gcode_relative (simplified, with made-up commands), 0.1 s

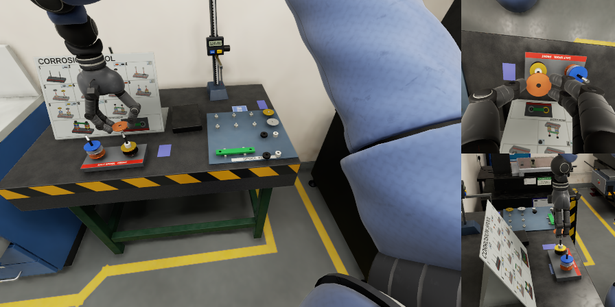R 760 87 147, 0 1 -100, 24 97 1, 40, tips 0 -33 176, 15 30 178, -15 30 178. Base. Camera 133 -34 530, 67 -27 -69, -38 -93 0

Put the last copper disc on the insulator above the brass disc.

G91 G1 X-1.2 Y0.5 Z-4.7 A0.0 B0.0 C0.0 S25.8
